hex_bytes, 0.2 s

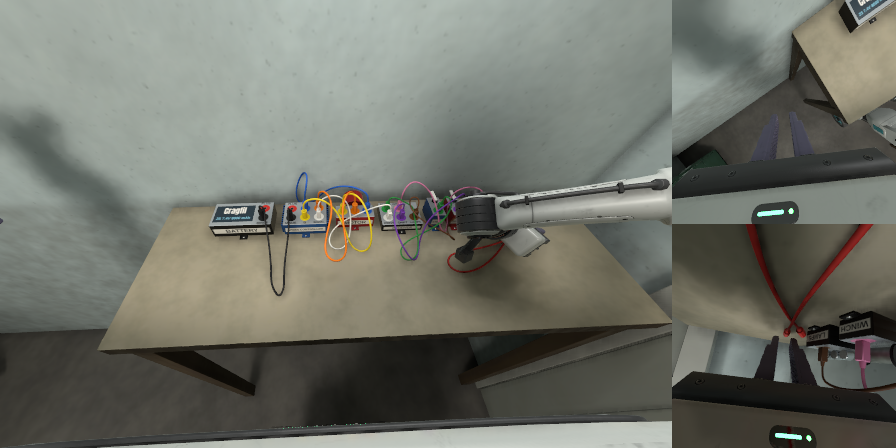R 439 425 347, 81 50 31, -36 0 93, 20. L -561 289 255, 7 99 16, 92 0 -39, 21. Base. Head -2 50. Camera 1338, 0 76 65, 100 0 0

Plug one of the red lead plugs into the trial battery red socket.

8557FE85080E80B7EBD77800800800800800800D61800800800800800
